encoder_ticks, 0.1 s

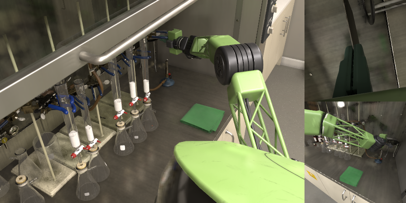R joints -1 51 64 116 36 -35, 1264 142 1150, 83 54 -10, -9 -5 -99, 0. Torso joints 552. Base. Camera -179 390 1823, 80 -11 -59, -16 -99 -4
2041,2630,2775,3369,2462,1650,0,552,0,0,2048

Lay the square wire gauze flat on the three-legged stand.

2021,2651,2743,3464,2392,1582,0,551,0,0,2048
